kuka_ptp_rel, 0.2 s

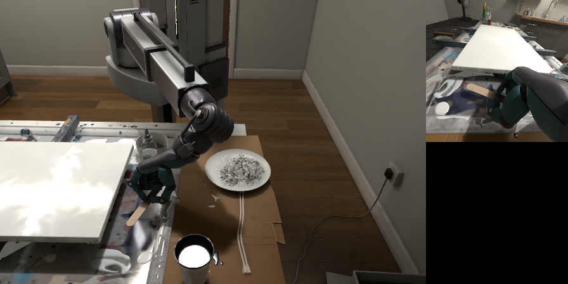R joints -71 88 207 -44 -98 144, 418 598 35, 44 21 -87, 42 -91 -1, 0, tips 18 35 104, 19 61 105, 7 33 77, -8 30 70, -18 31 62. Torso joints 486. Camera 669 1051 556, -57 -58 -58, -72 70 1

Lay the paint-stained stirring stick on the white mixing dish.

PTP_REL {A1 -2.32, A2 0.85, A3 -10.8, A4 -0.12, A5 1.68, A6 -3.45}
